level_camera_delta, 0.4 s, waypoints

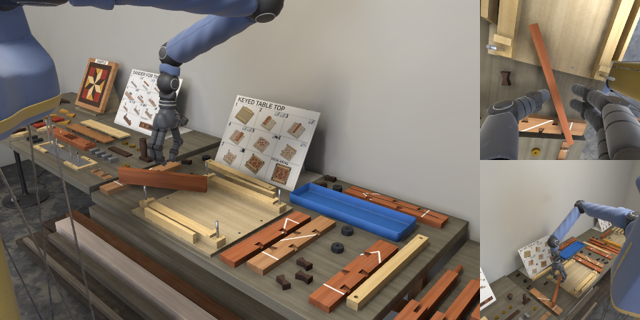R -273 588 1499, -8 99 -13, -54 -15 -83, 37, tips 0 -30 177, 15 29 178, -15 29 178. Base. Camera 724, -1 37 93, 100 2 0

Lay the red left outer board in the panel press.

R477528513519463495501t500500500i500501500m500501500
